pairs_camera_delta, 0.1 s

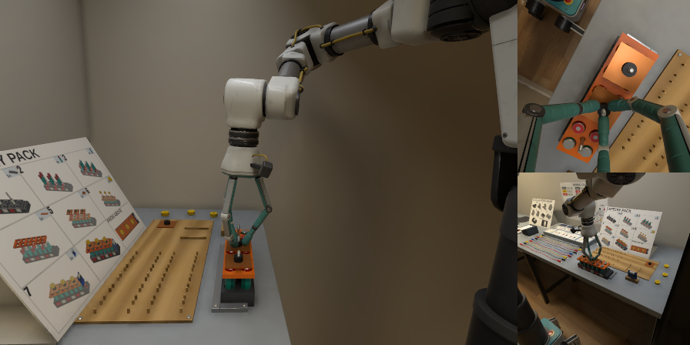R -43 144 600, -6 98 20, -99 -4 -9, 12, tips 0 -13 198, 10 7 199, -11 6 199. Base. Camera 351, 5 -98 -21

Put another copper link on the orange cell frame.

position x=+0 y=+0 z=+0 grip=-12 thumb thumb_x=+0 thumb_y=+1 thumb_z=-1 index index_x=-1 index_y=-1 index_z=-1 middle middle_x=+1 middle_y=-1 middle_z=-1 | base forward=+0 left=+0 turn_left=+0.0
